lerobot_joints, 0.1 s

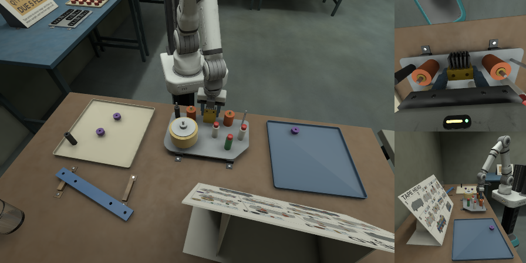R joints -3 15 133 0 32 -154, 426 22 87, 0 0 -100, 38 92 0, 54. Torso joints 585. Base. Camera 980 -186 721, -59 16 -79, 24 97 2
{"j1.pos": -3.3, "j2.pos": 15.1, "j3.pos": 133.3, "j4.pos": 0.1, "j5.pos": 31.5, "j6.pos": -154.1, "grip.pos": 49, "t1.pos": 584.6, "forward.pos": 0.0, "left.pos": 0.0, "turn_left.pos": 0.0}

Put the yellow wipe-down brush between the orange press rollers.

{"j1.pos": -3.4, "j2.pos": 15.2, "j3.pos": 133.3, "j4.pos": 0.1, "j5.pos": 31.5, "j6.pos": -154.1, "grip.pos": 58, "t1.pos": 584.6, "forward.pos": -0.2, "left.pos": 0.0, "turn_left.pos": 0.0}
